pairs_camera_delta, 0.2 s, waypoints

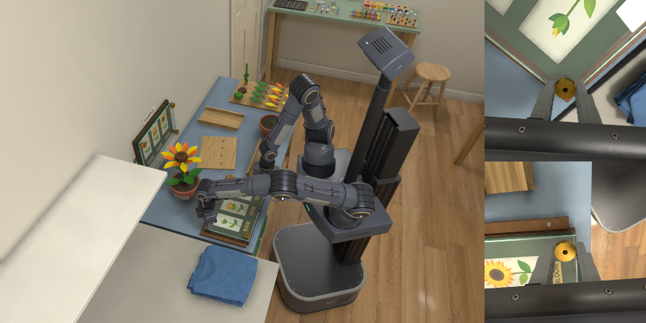R 105 108 1680, -2 69 72, 96 22 -18, 26. L -144 263 1521, -2 70 72, 35 68 -65, 26. Base. Camera 1335, 2 -69 -72

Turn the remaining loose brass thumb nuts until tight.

R: position x=+0 y=+0 z=+0 rotation rx=-0.2 ry=+7.0 rz=+7.2 grip=-26 | L: position x=+0 y=+0 z=+0 rotation rx=-0.1 ry=+0.0 rz=+0.0 grip=+15 | base forward=+0 left=+0 turn_left=+0.0
